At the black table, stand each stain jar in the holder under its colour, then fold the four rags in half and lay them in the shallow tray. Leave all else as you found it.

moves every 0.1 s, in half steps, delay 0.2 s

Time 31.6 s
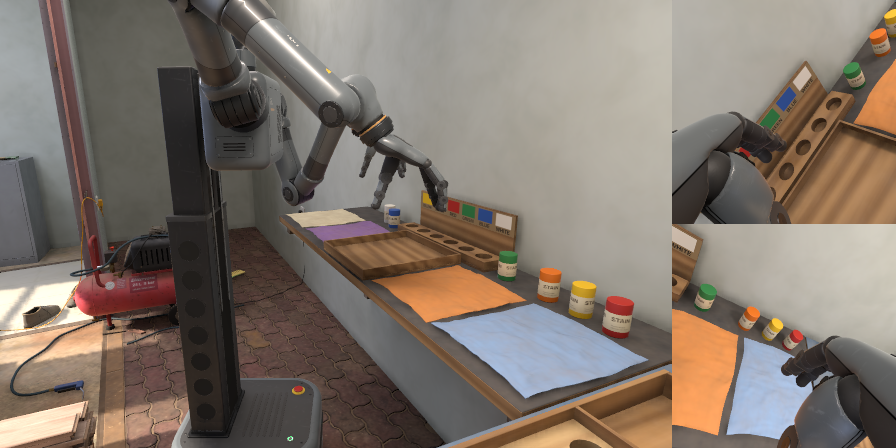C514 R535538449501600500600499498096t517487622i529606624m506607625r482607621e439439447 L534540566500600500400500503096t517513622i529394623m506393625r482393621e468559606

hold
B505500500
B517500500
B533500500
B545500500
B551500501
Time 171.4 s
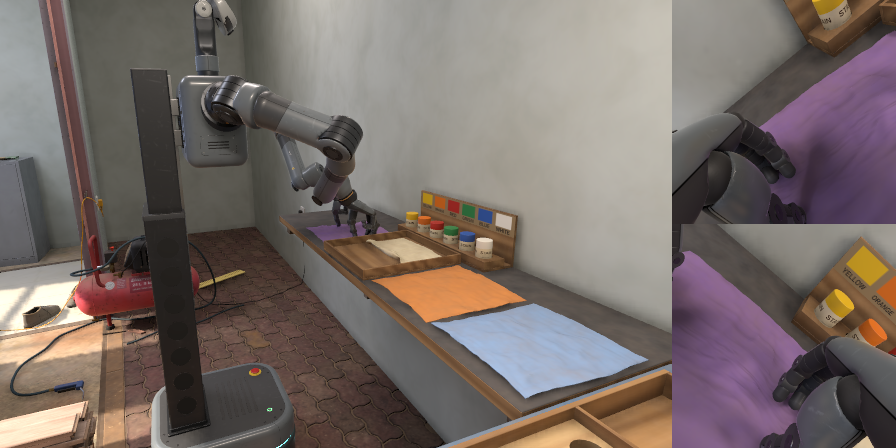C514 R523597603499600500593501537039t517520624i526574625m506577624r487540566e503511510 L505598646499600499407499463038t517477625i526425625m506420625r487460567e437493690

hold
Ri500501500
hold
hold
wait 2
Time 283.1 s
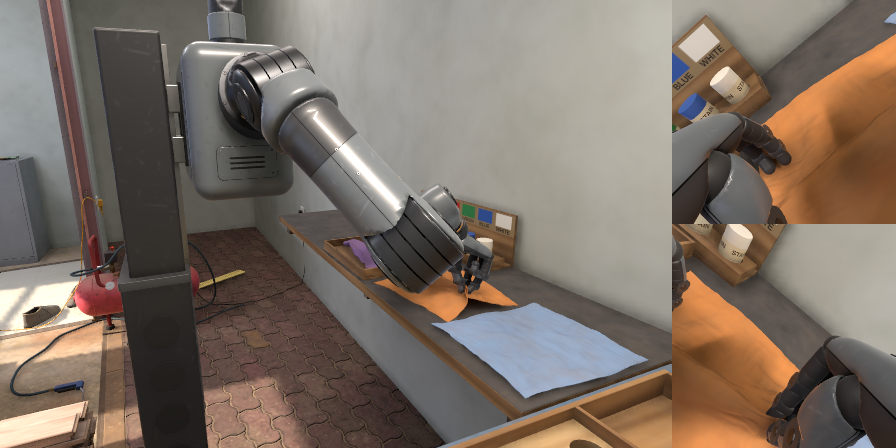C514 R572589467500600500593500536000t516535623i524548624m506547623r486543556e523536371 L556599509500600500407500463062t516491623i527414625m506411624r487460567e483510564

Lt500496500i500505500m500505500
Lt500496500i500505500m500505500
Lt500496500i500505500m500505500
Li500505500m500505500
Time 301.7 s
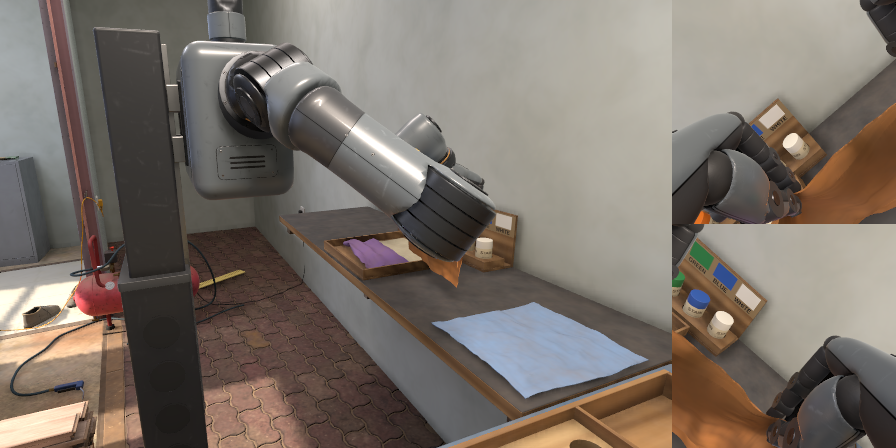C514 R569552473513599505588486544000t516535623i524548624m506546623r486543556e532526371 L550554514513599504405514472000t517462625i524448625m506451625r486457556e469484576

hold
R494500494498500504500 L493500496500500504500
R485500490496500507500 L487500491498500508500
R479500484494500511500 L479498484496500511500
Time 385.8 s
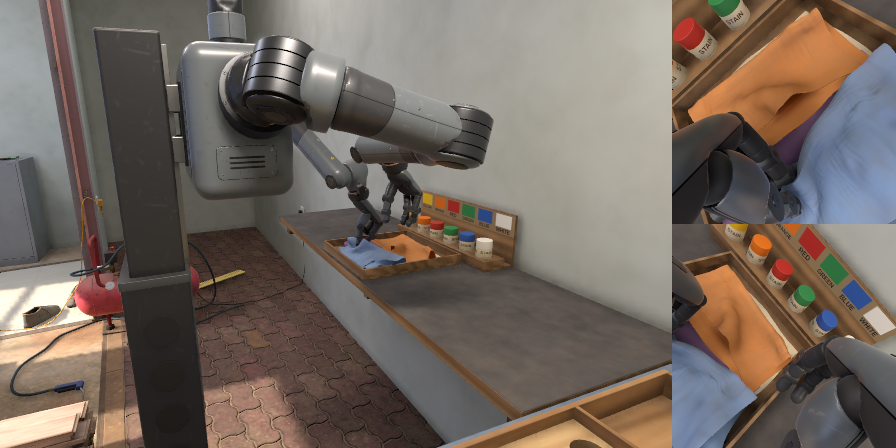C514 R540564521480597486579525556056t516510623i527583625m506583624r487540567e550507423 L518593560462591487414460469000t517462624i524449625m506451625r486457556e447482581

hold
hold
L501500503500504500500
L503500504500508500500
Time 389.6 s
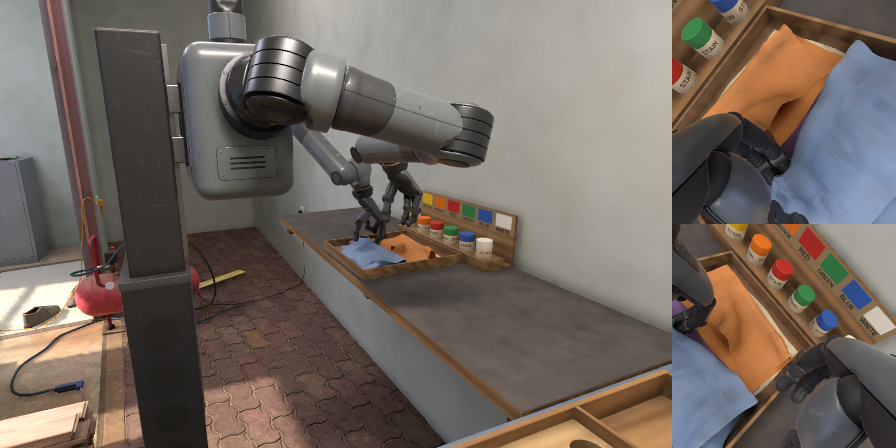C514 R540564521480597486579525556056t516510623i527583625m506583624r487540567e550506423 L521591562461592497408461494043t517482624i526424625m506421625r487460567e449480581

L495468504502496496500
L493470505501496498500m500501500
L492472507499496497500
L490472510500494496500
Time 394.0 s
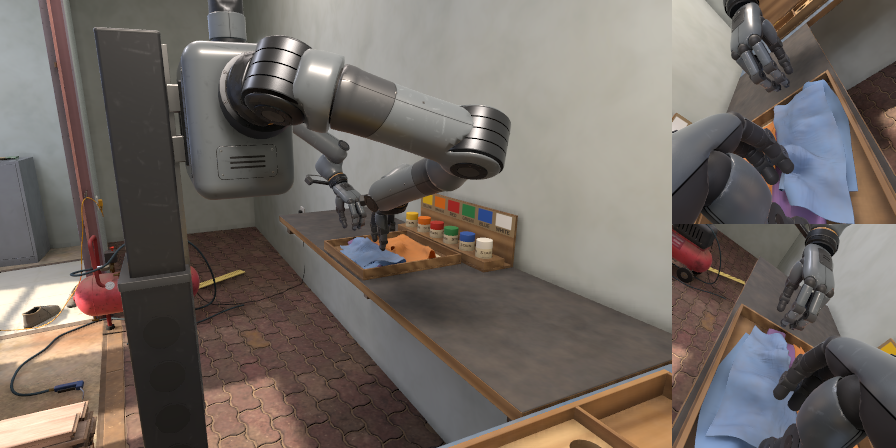C514 R530579523498599514489486598037t517520624i526574625m506574625r487540567e551508408 L510583573509599493441511580045t517484623i526423625m506422624r487460567e433476581

L486512488530504496500
L483514489530504496500
L483512489529506497500
L486510488525506496500
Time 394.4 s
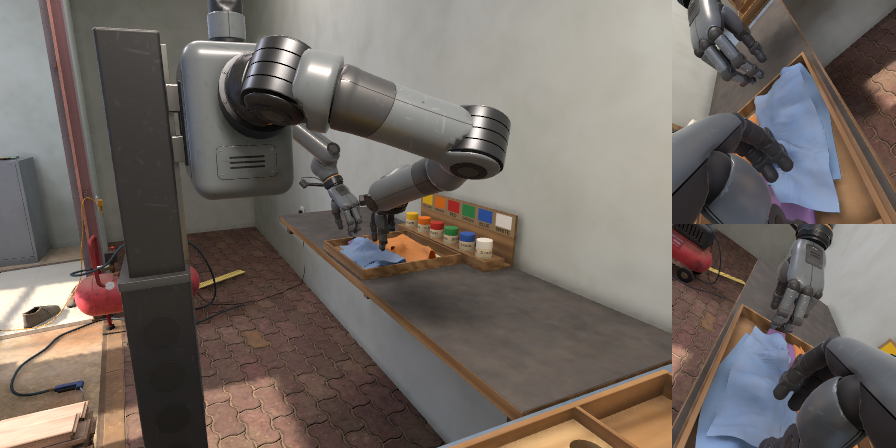C514 R530579523498599514489485598037t517520624i526574625m506574625r487540567e551508408 L506585572512598514444495583048t517485623i526421625m506421624r487460567e428473579

L490508490523504496500
L490508490520504497500
L488510489520504497500
L486512488523504496500
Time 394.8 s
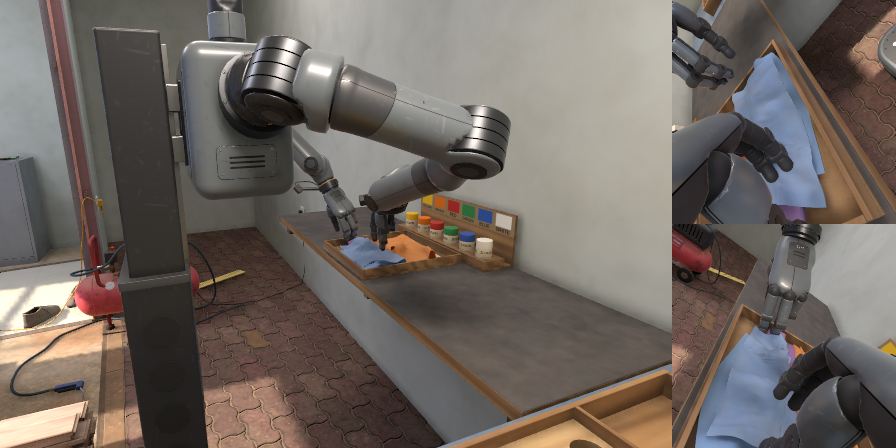C514 R530579523498599514489485598037t517520624i526574625m506574625r487540567e551508408 L503588570515593533446480582048t517485623i526421625m506421624r487460567e425472579

L488510489520504497500
L492506493515504497500
L497502496511502497500
L498502499
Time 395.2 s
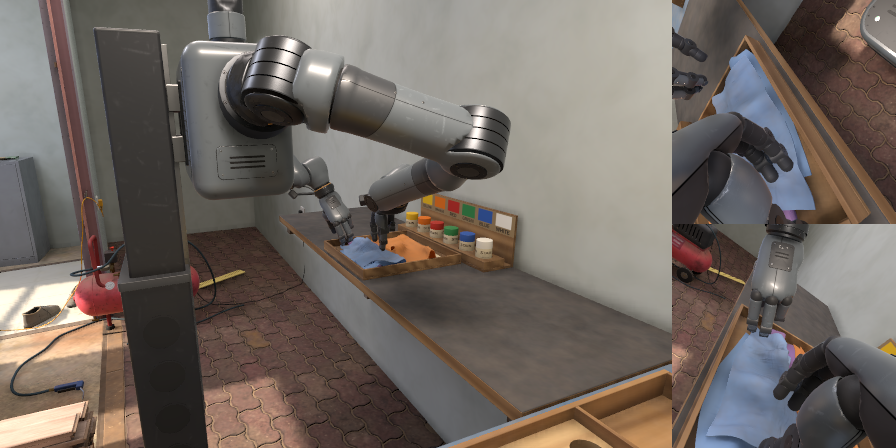C514 R530579523498599514489485598037t517520624i526574625m506574625r487540567e551508408 L501590568517587546448468579048t517485623i526421625m506421624r487460567e422475578

hold
hold
hold
L500502500
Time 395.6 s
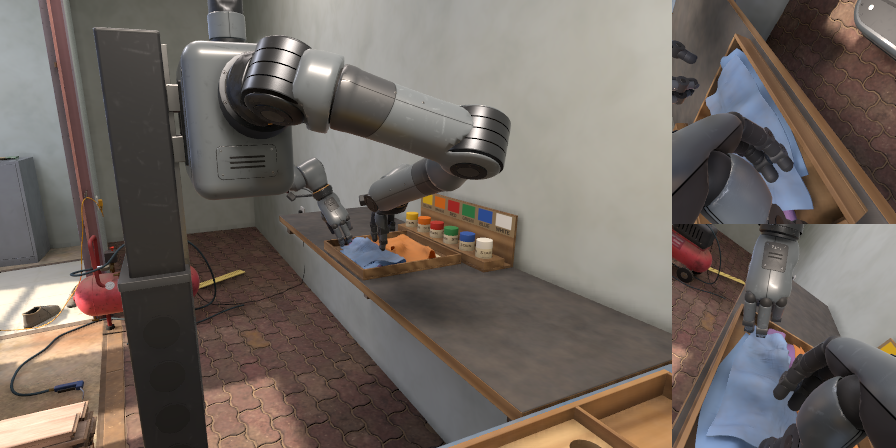C514 R530579523498599514489485598037t517520624i526574625m506574625r487540567e551508408 L500590568519584550448465578048t517485623i526421625m506421624r487460567e421476579

L498506499
L496510498
L497514501498500499500
L501514503
L502514501
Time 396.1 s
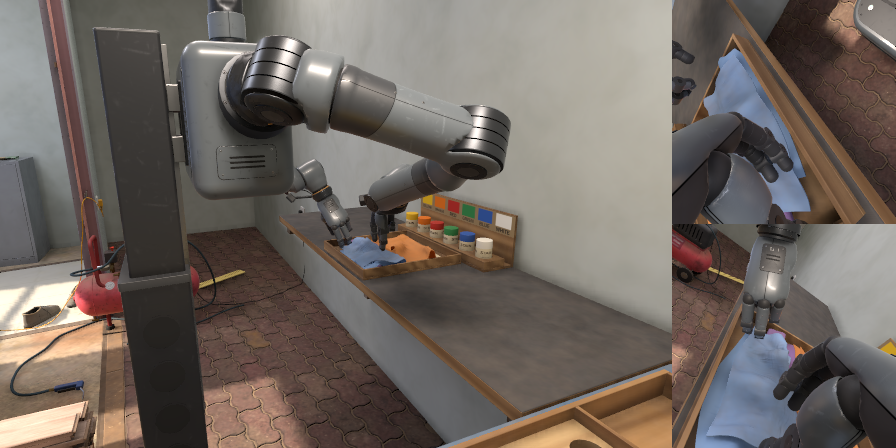C514 R530579523498599514489485598037t517520624i526574625m506574625r487540567e551508408 L500591568519584550448465578048t517485623i526421625m506421624r487460567e422477579

L508510502
L510506503
L509502505
hold
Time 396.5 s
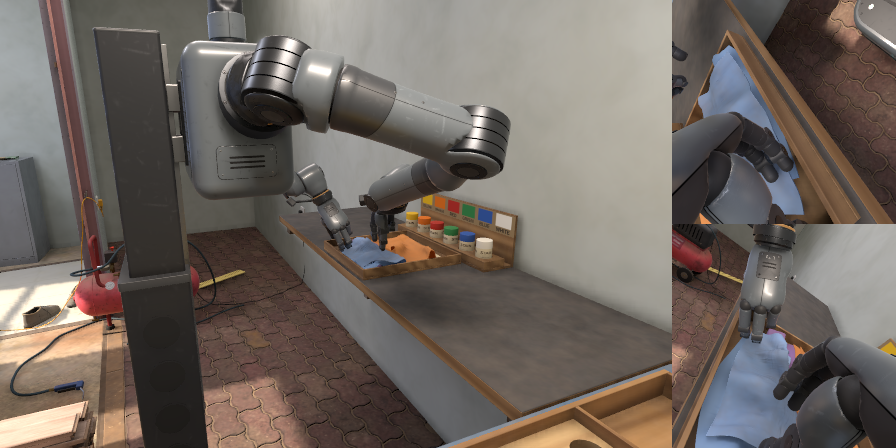C514 R530579523498599514489485598037t517520624i526574625m506574625r487540567e551508408 L501594568519585549448466578048t517485623i526421625m506421624r487460567e423479579

L504502502
hold
L499500502
Li500498500
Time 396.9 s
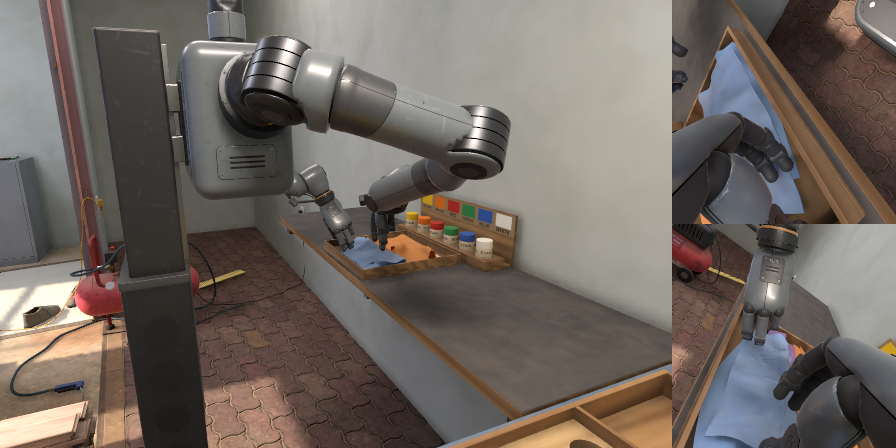C514 R530579523498599514489485598037t517520624i526574625m506574625r487540567e551508408 L502594569519585549448466578047t517485623i526422624m506421624r487460567e424479580

hold
L502502501
L504504502
L503504506
L500504512i500498501
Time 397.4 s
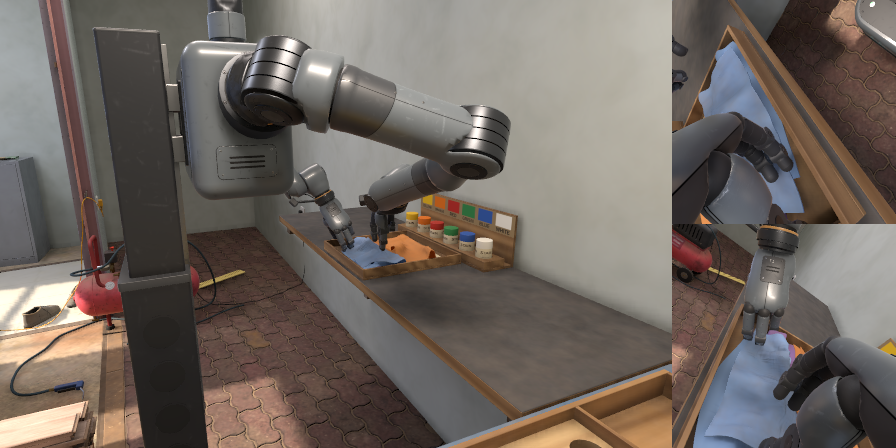C514 R530579523498599514489485598037t517520624i526574625m506574625r487540567e551508408 L502595569519585549448466578048t517486623i526422624m506421624r487460567e424479580

L497502514
L496504516i500498501
L498504512
L498504508502500501500
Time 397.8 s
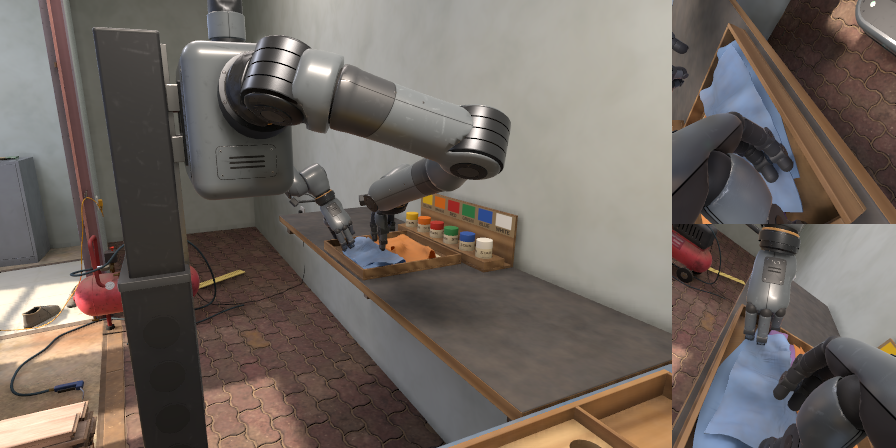C514 R530579523498599514489485598037t517520624i526574625m506574625r487540567e551508408 L502594570520585549448467579048t517486623i527421625m506421624r487460567e424479580

L499506506
hold
hold
L497504505
L495502504
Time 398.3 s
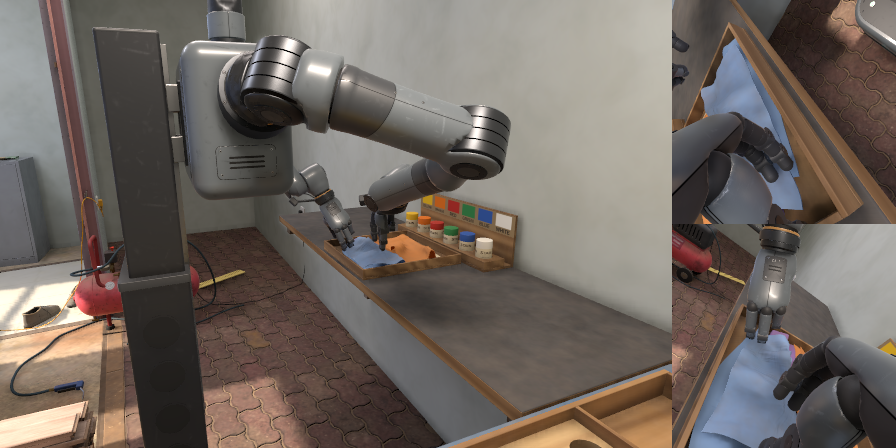C514 R530579523498599515489485598037t517520624i526574625m506574625r487540567e551509408 L502594571520585549448467579048t517486623i527420625m506421624r487460567e424479580

L490502506i500501500
L487502507
L487502507
L488502505
hold
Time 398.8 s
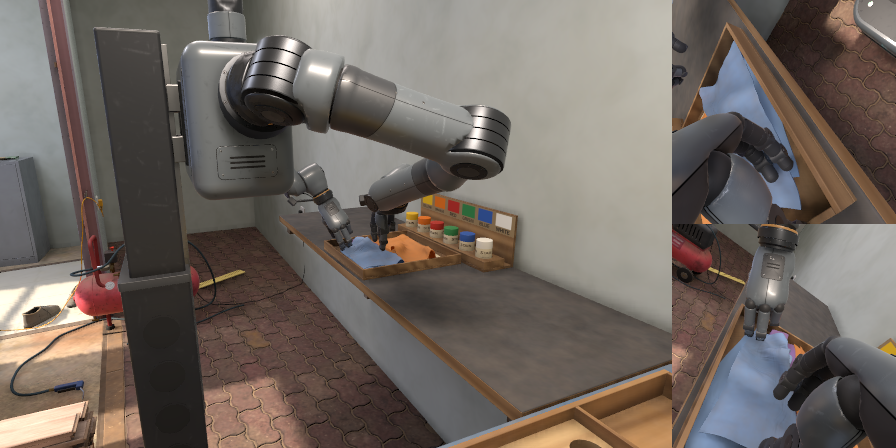C514 R530579523498599514489485598037t517520624i526574625m506574625r487540567e551509408 L500594572520585549448467579048t517486623i526421625m506421624r487460567e423478579

L497502501
Li500500499
hold
R500500500498500499500
R496500503494498499500
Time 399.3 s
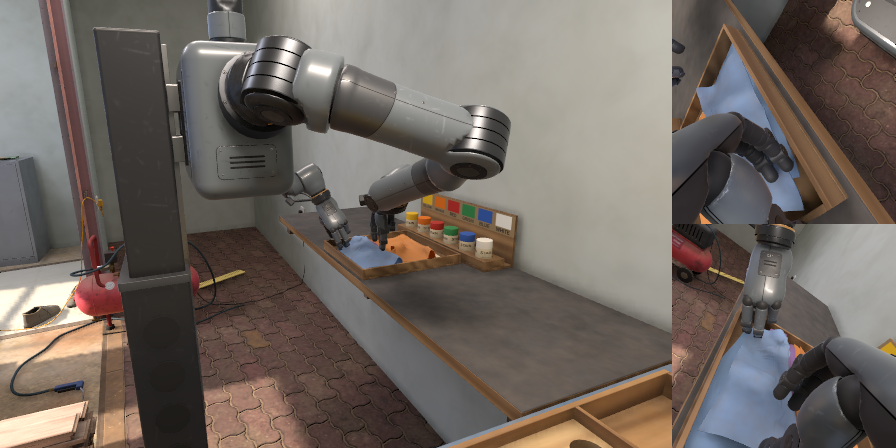C514 R530579523498599514489485598037t517520624i526574625m506574625r487540567e551508408 L499594572520585549448466578048t517486623i526421625m506421624r487460567e422478579

R493500505488494498500
R492504510478492495500
R489508512472492494500 Li500499501
R489510512470490493500e497442580
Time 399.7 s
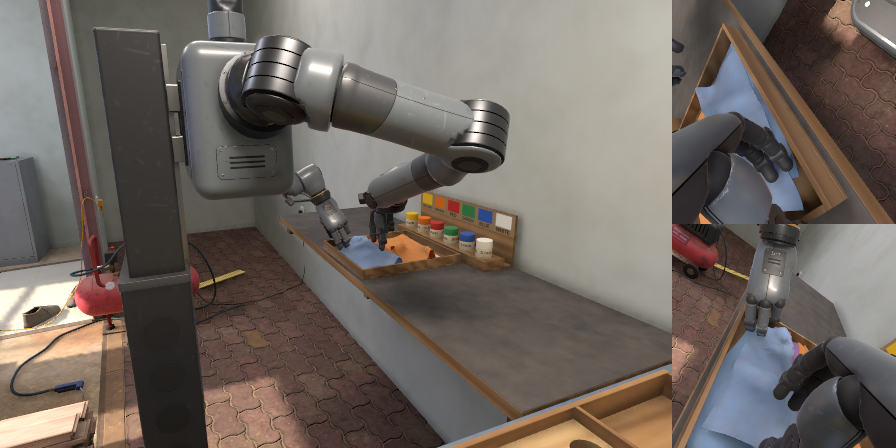C514 R529579523499600510486490599037t517520624i526574625m506574625r487540567e552505412 L499595573519585550448466578048t517486623i526421624m506421624r487460567e422478579

R490514510470490493500
R492518507472490494500
R493522505473490495500
R495524504477492496500
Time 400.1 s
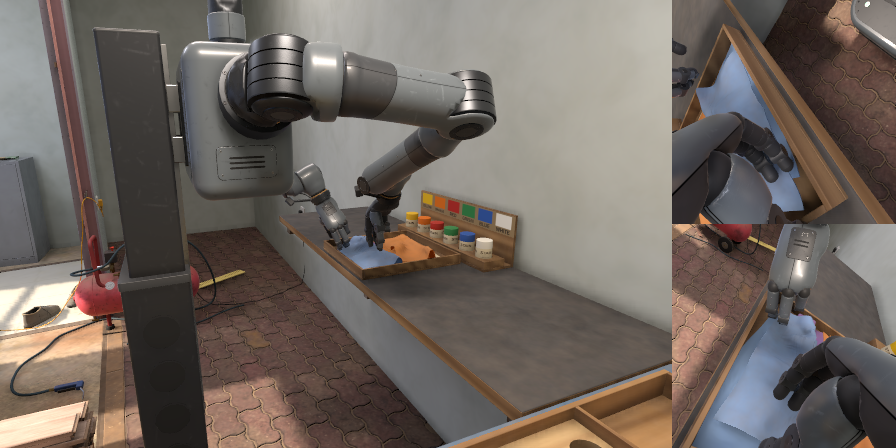C514 R527582525504599488479513597037t517520624i526574625m506574625r487540567e551494428 L499594572520585549448466578048t517486623i526422625m506421624r487460567e422478579

R496524503483496498500
R497524501492498498500 Li500498500
R498524499
R498518499
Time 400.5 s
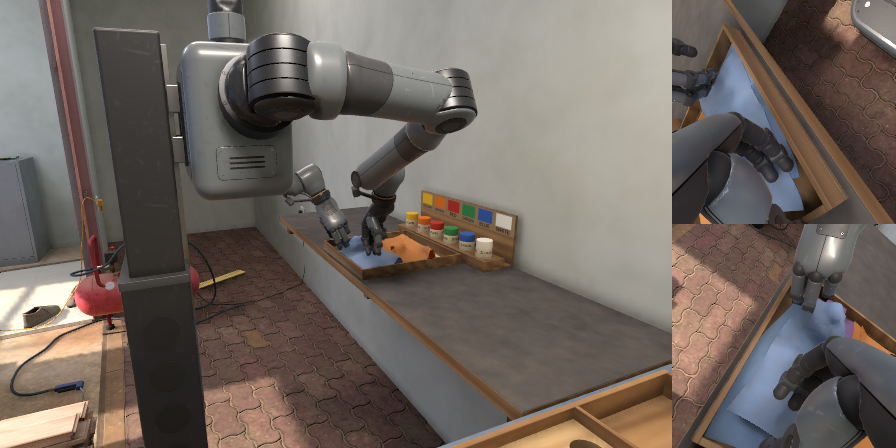C514 R526587525508595471474530592037t517520624i526574625m506574625r487540567e547493439 L499594572520585549448466578048t517486623i526422625m506421624r487460567e422478579

R500512500
Li500498500
R500502500
hold
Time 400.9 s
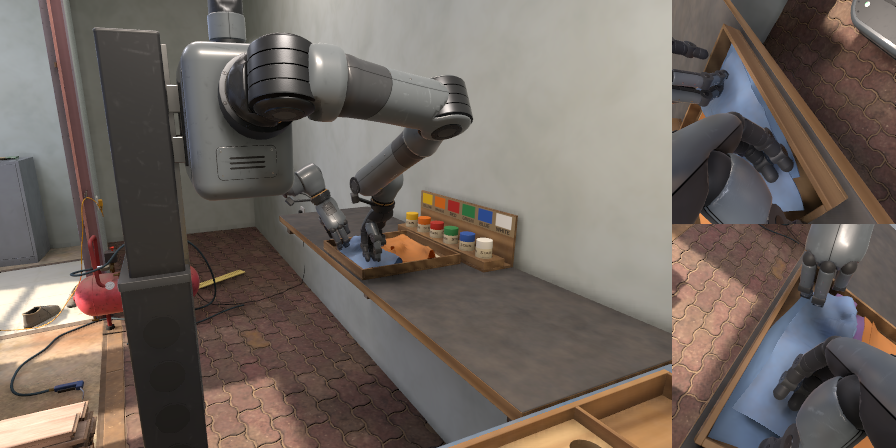C514 R525591525508595470474531592037t517520624i526574625m506574625r487540567e547496440 L499594572520585549448466578048t517486623i526422625m506421624r487460567e422478579

hold
R500504500 Li500498500
R501506498
R502504496
R504502493 Li500497500
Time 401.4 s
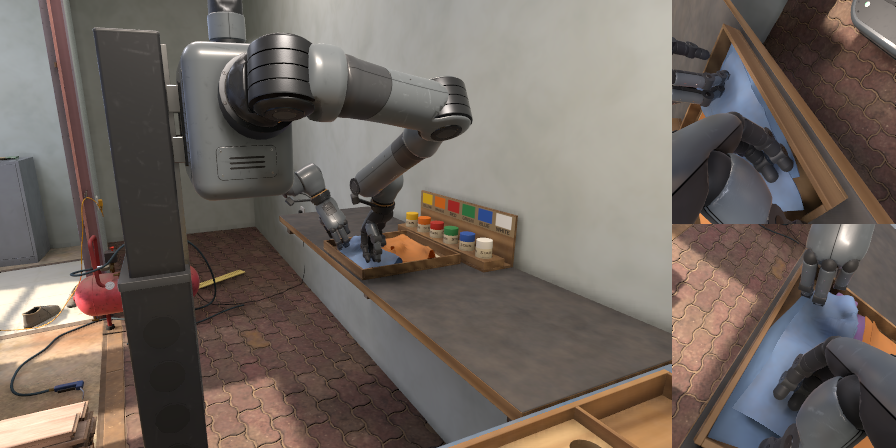C514 R525591525508595470474531592037t517520624i526574625m506574625r487540567e546496440 L499594573520585549448466578048t517486623i526421625m506421624r487460567e422478579

R503500490
R502500492
R502500496
R501500498 Li500498501
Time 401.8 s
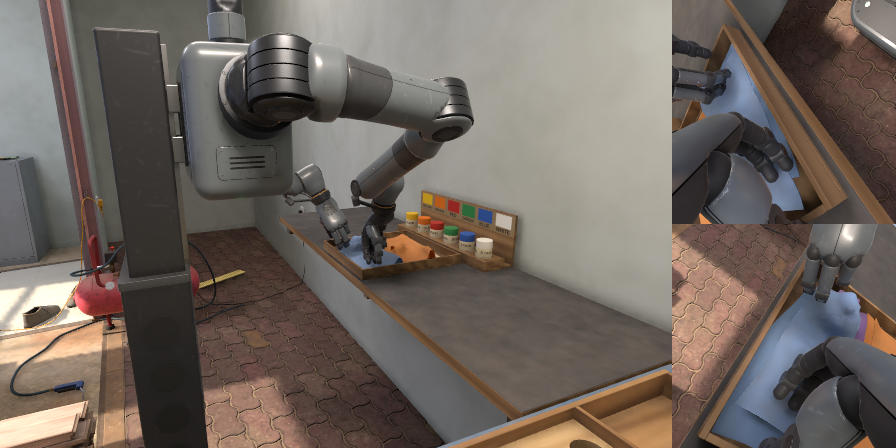C514 R526592524508595470474531592037t517520624i526574625m506574625r487540567e547496439 L499594573520585549448466578048t517486623i526421624m506421624r487460567e422478579

hold
hold
R500504500e498496508
R500506500 Li500497500
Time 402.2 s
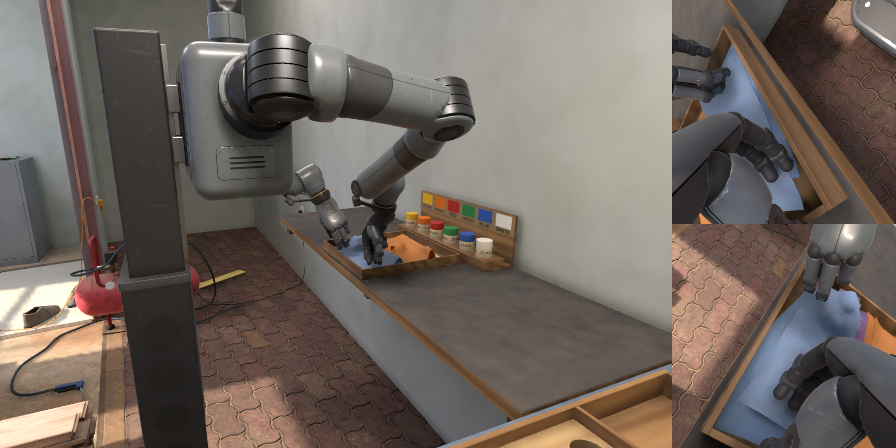C514 R526592523508595470474531592037t517520624i526574625m506574625r487540567e547496438 L499594572520585549448466578048t517486623i526421625m506421624r487460567e422478579

R500504500
hold
hold
hold
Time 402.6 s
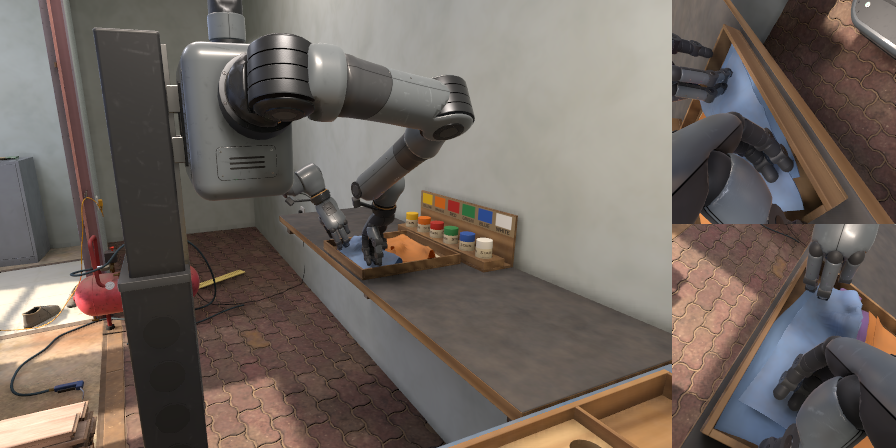C514 R526593523508595470474531592037t517520624i526574625m506574625r487540567e547496439 L499594572520585549448466578048t517486623i526421625m506421624r487460567e422478579

R500502500 Li500496500
R501502498
R503502495
R504502493
R503500490
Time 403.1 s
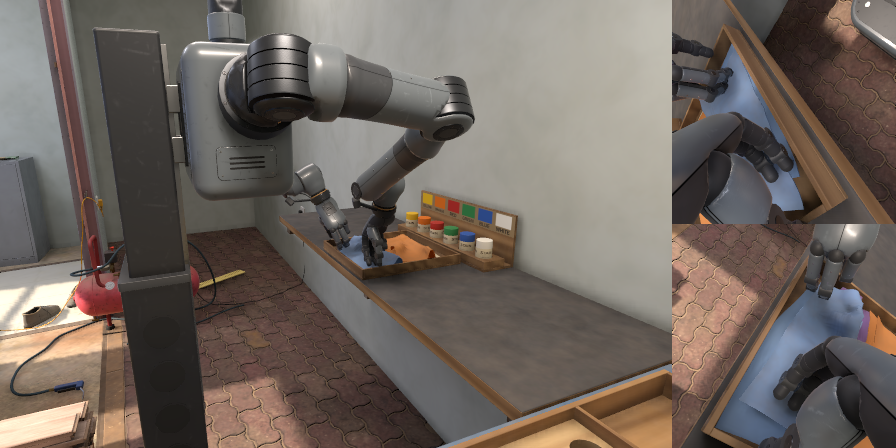C514 R526593523508595470474531592037t517520624i526574625m506574625r487540567e547496439 L499594573520585549448466578048t517486623i526421625m506421624r487460567e422478579

R501500489
R501500494
Rt500499500
Rt500499499
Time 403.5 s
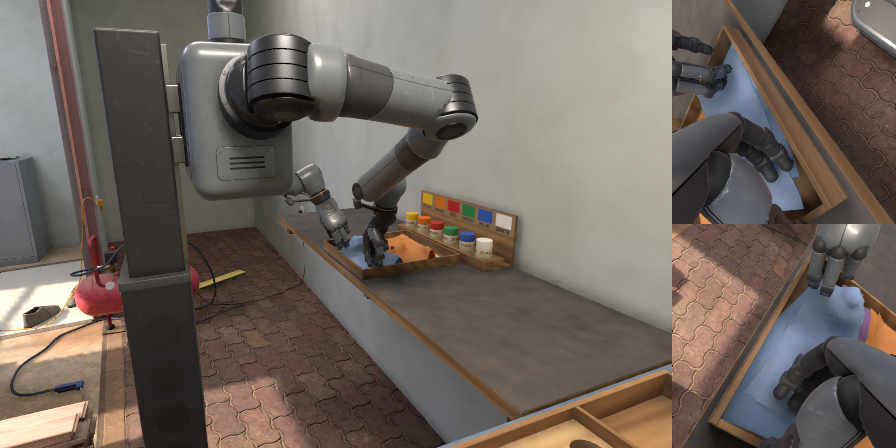C514 R527593521508595470474531592037t517520624i526574625m506574625r487540567e548496437 L499594573520585549448466578048t517486623i526421625m506421624r487460567e422478579

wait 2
R501502498
R500504500
R500504500
Rt500501501
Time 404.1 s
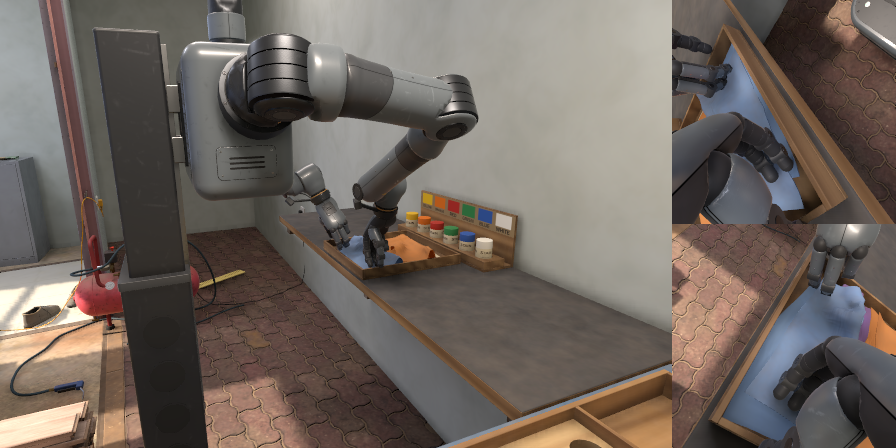C514 R527593521508595470474531592038t517519623i526574625m506574625r487540567e548496437 L499594573520585549448466578048t517486623i526421625m506421624r487460567e422478579

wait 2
R502502496i500501499
R504502493
R504504489
R504504489
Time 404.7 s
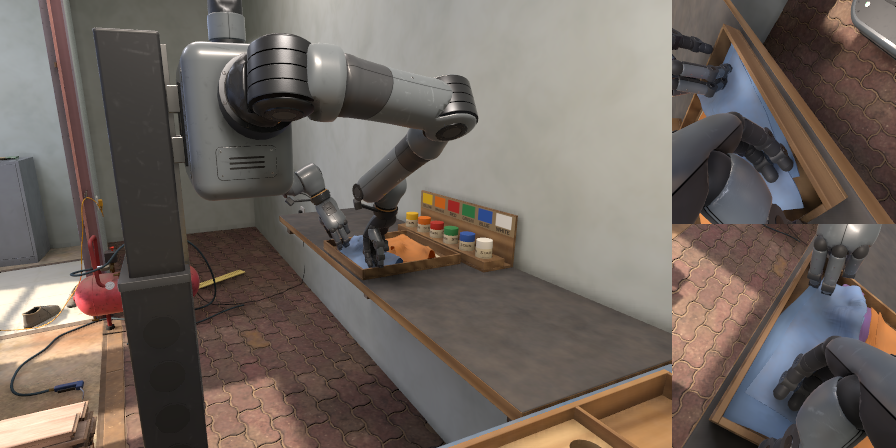C514 R527593521508595470474531592037t517520624i526574624m506574625r487540567e548496437 L499594573520585549448466578048t517486623i526421625m506421624r487460567e422478579

Ri500500501
R501500498
R501500498
hold
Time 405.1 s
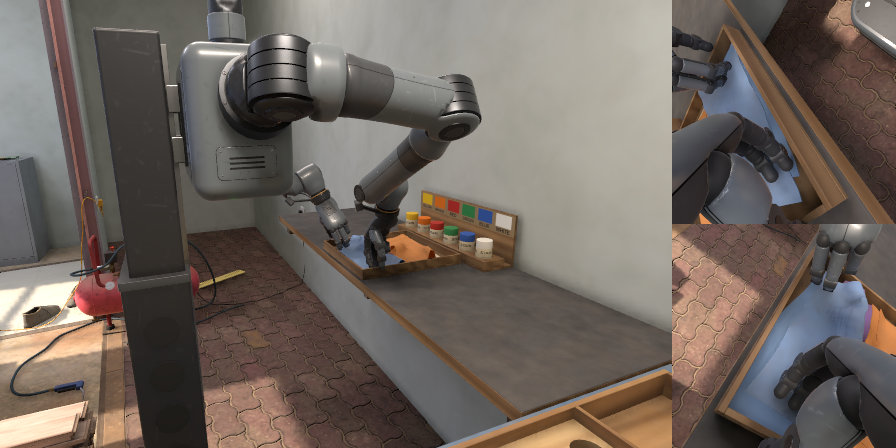C514 R527594519508595471474530592037t517520624i526574625m506574625r487540567e549496435 L499594572520585549448466578048t517486623i526421625m506421624r487460567e422478579

Ri500499500
R500502496
R502502492 Li500497500
R501502489
R501500489
R500500491
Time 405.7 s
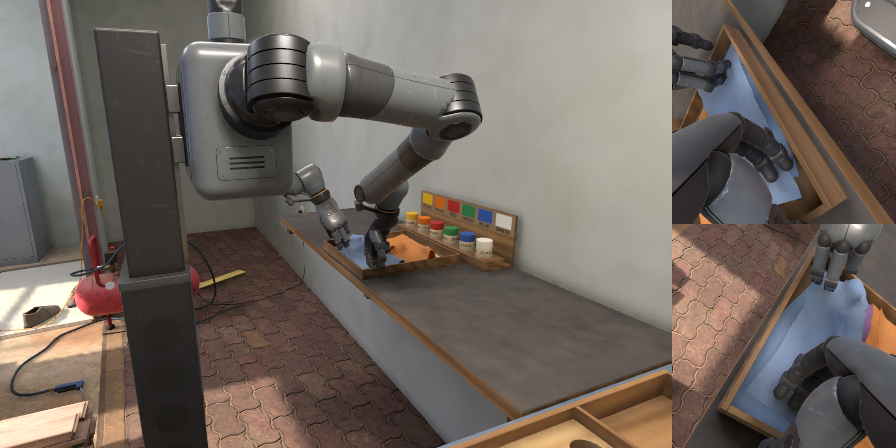C514 R528594518508595471474531592037t517520624i526574625m506574625r487540567e549495435 L499594572520585549448466578048t517486623i526421625m506421624r487460567e422478579

R502500492
hold
hold
hold
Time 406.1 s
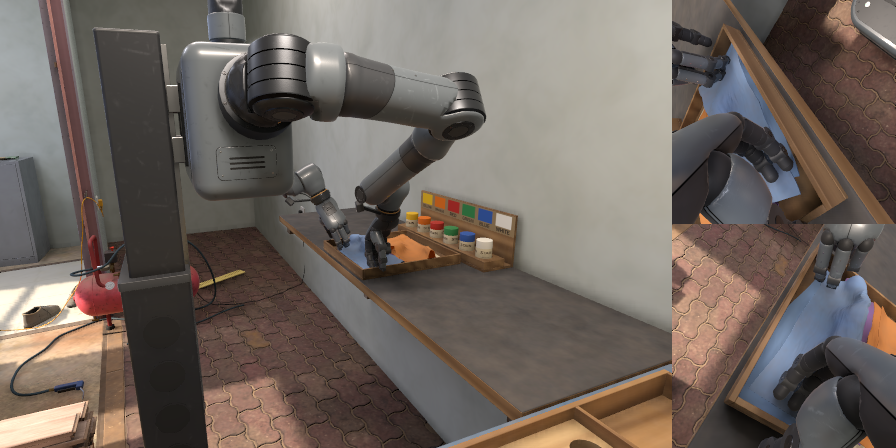C514 R528594516508595471474531592037t517520624i526574625m506574625r487540567e550495433 L499594572520585549448466578048t517486623i526421625m506421624r487460567e422478579

R500492500 L500494500
R500484500 L500486500
R500474500 L502474501i500501500
R500466500 L500466500
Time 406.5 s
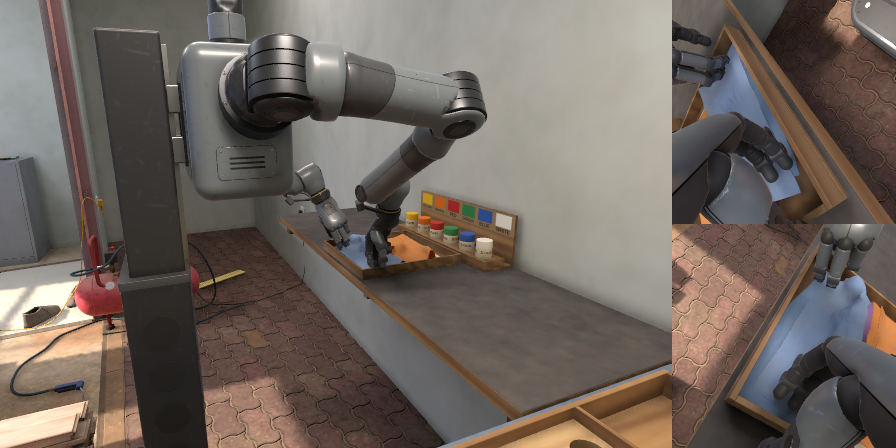C514 R528593516508595470474531592037t517520624i526574625m506574625r487540567e550495433 L499594572520585549448466578049t517486623i527419625m506421624r487460567e422477579

R500464500 L500462500i500503500
R498466499 L500466500
R500474500 L500474500
R500484500 L500484500
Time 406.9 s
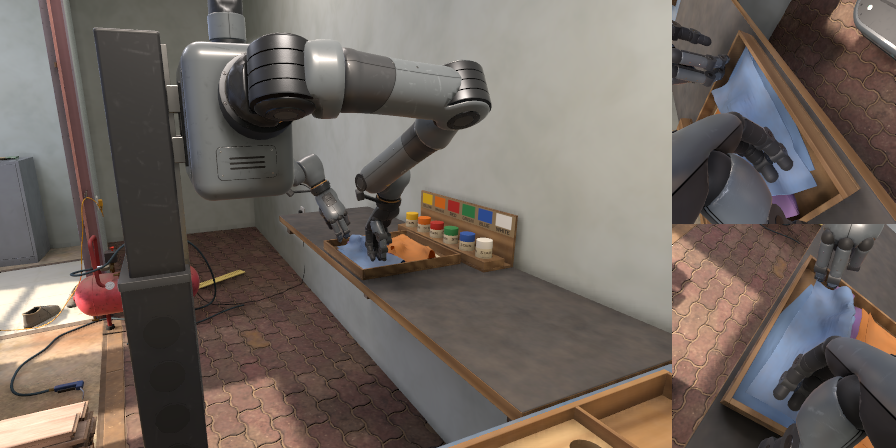C514 R528586516509595471474531592037t517520624i526574625m506574625r487540567e551491431 L499586573520585549448466578048t517486623i527420625m506421624r487460567e419473577

L500492500
hold
hold
R501482498t500498500i500502500m500502500e502482501 L501480503t500503500i500497500m500497500
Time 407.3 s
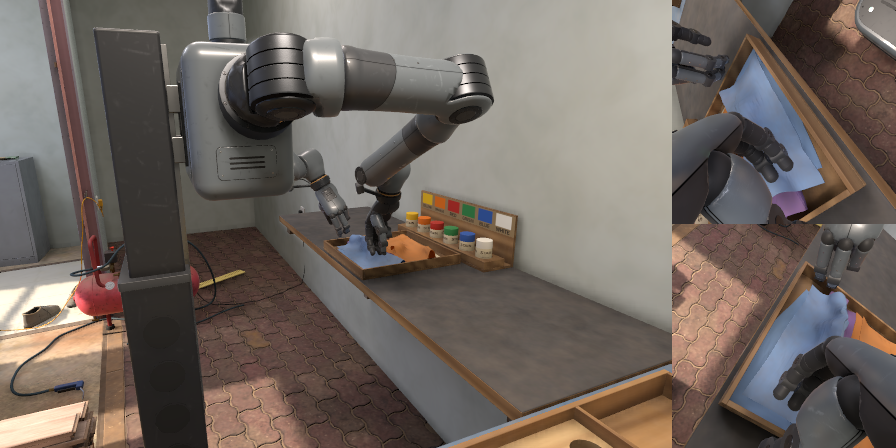C514 R528583516508595471474531592037t517520624i526574625m506574625r487540567e551489430 L499583573519585549448466579048t517486623i526421625m506421624r487460567e417470576

R502464496t500493500i501507500m500507500 L502460505t500508500i501492500m500491500
R501448494501504498500t500487500i501513500m500513500 L502446508498494499500t500514500i501486500m500486500
R500440491503510499500t500483500i502516500m500516500 L502440508494488499500t500517500i501485500m500483500
R505446491507518499500t500482500i502518500m500518500 L503446511488482498500t500518499i502483499m500482500
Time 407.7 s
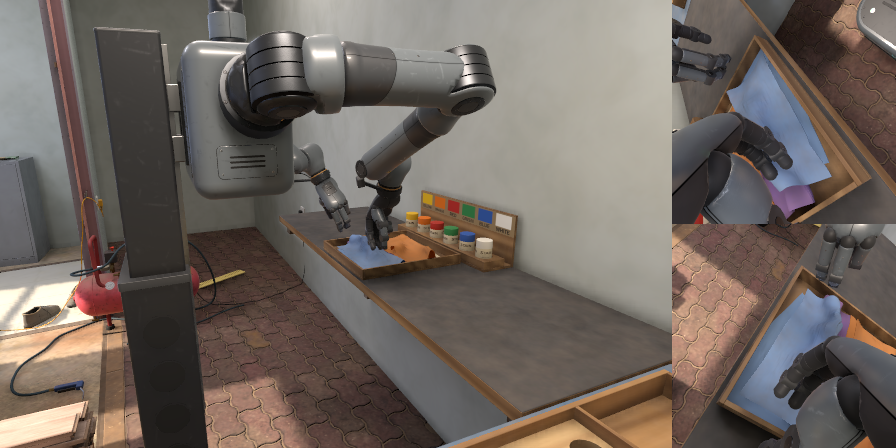C514 R528578515509595470475531592044t517516624i526577625m506578625r487540567e552485430 L499578573519585549448467578058t517490623i527416625m506416624r487460567e415468575

R506460489509526500500t500482499i501515500m500518500 L504458514482476499500t500515498i501486499m500485500
R507466492510528499500t500484497i501512499m500516499 L506464515479472500500
R507468492510528499500i501507499 L507468515479472500500i500496499
R507470492510530499500i501506499e504488468 L507470515482472499500
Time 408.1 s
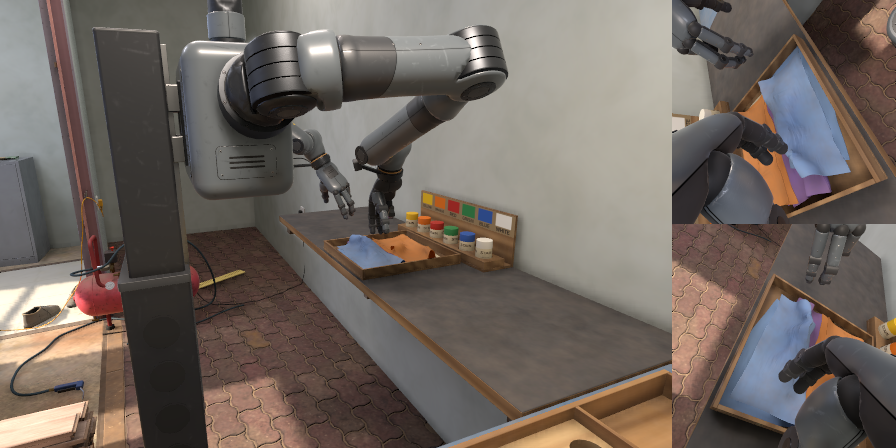C514 R529567513505597475490525596088t517494624i528599625m506600625r487540567e553480423 L499567576513590542436475573096t517510622i529396624m506395625r487460567e409464571

R507472492510530499500t500499500m500502500 L505474516482472499500
R507476492510528499500t500499500 L505476516480474498500
R508478490510528499500 L507478515480474498500
R509482491511528497500 L511480517480474498500
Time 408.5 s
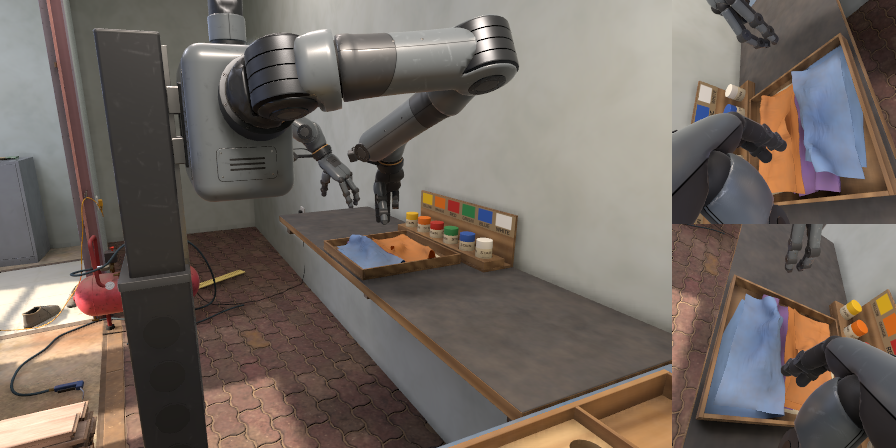C514 R531560512501598482512518598096t517487622i529605624m506607624r487540567e554478416 L501561578506595531422485560096t517513622i529394623m506393625r487460567e407463569

R508484493511528497500 L508484518479472500500
R508486493510528499500 L508486518479472500500
R511488492510528499500 L508490518480474498500
R511492492510528499500 L510492519480474498500
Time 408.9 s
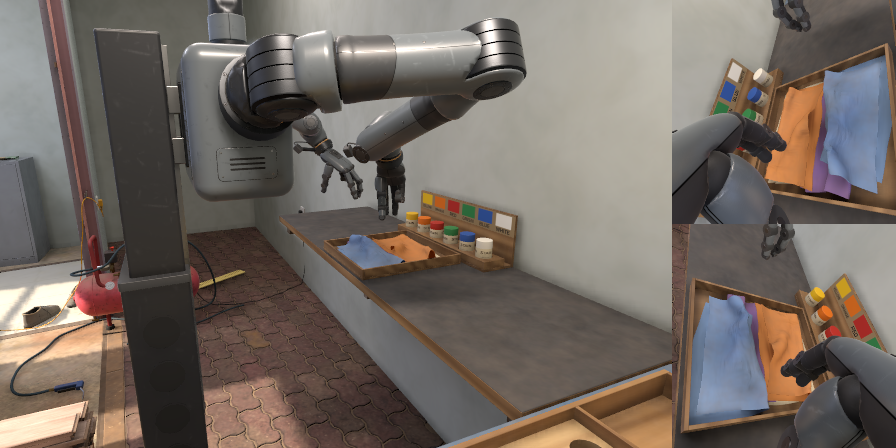C514 R532556511500600490533509594096t517487622i529604624m506607624r487540567e555480410 L502557582501599517411493544096t517513622i529394623m506393625r487460567e407463569

R510496494510526499500 L510494519482474499500
R507498495507520499500 L508496514487480500500
R505500496505514498500 L504498509491488500500
R501500498
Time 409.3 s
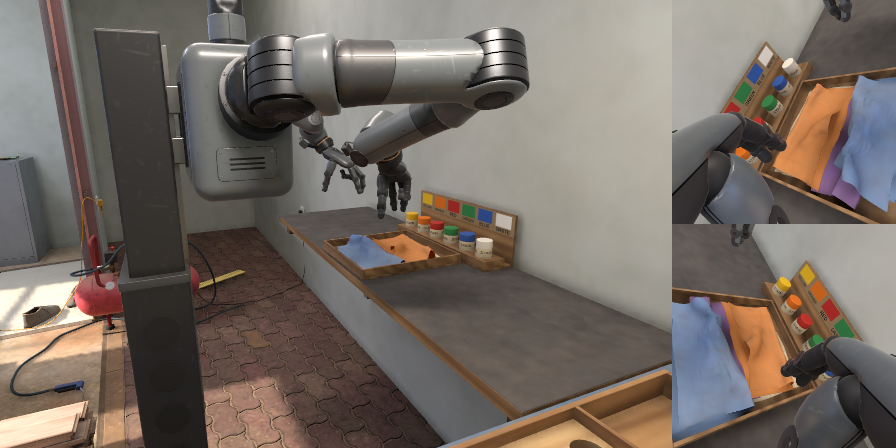C514 R535555509499600498551502586096t517487622i529604624m506607624r487540567e555483406 L504556585500600503404499527096t517513622i529394623m506393625r487460567e408463570

hold
R500500500
hold
hold
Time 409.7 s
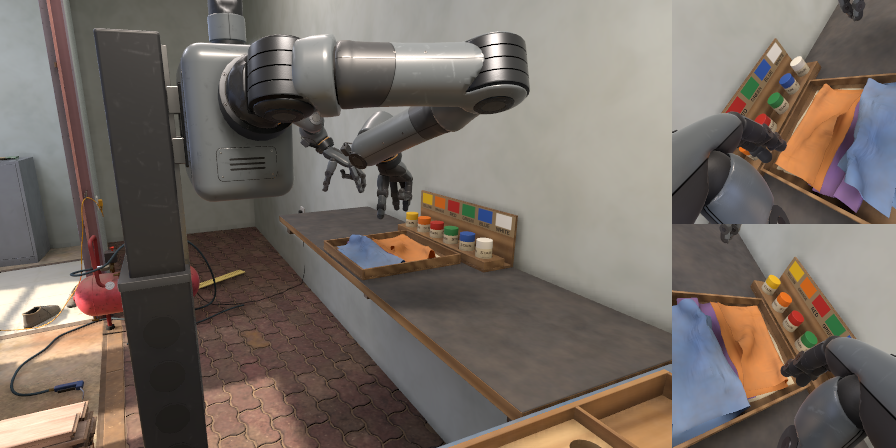C514 R535554509500600500555500584096t517487622i529604624m506607624r487540567e555485406 L505556586500600500403500523096t517513622i529394623m506393625r487460567e409464570

hold
L500500500
hold
hold
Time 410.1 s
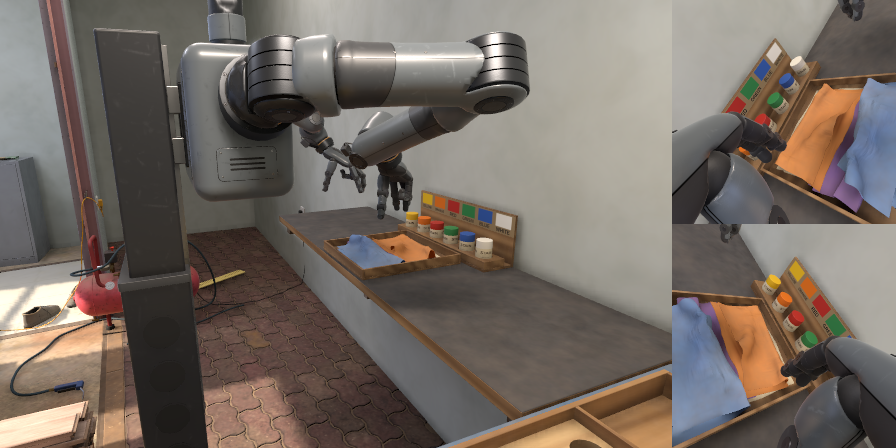C514 R535555509500600499555501584096t517487622i529604624m506607624r487540567e555485406 L505556586500600500403500523096t517513622i529394623m506393625r487460567e409464570

hold
